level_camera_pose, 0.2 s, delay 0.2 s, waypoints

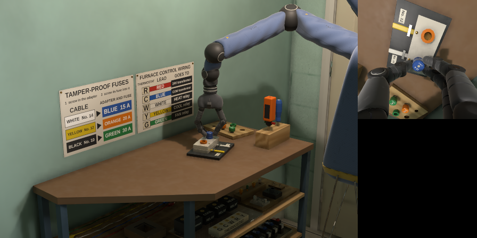R 131 729 2212, 0 100 0, -98 0 18, 24, tips 0 -24 176, 15 22 178, -15 24 178. Camera 808, 0 29 96, 100 1 0
R533682803500600500402500518024t500500500i500500500m500500500

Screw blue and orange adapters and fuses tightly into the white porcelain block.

R535675811500600500400500496036t500494500i500506500m500504499
